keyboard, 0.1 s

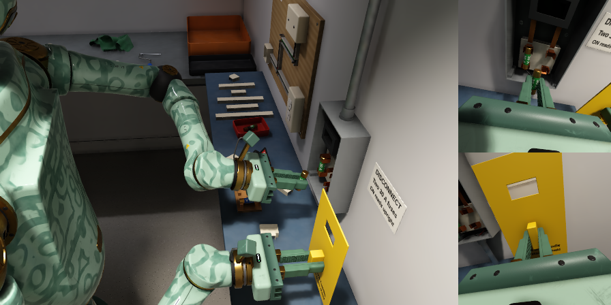R 163 561 401, 99 -1 10, 10 1 -99, 15. L 160 530 585, 97 22 10, 11 0 -99, 12. Base. Camera 700, 1 61 79, 100 -1 0

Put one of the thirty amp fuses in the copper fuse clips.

R> x15 L> d4 r5 s5 l4 x12
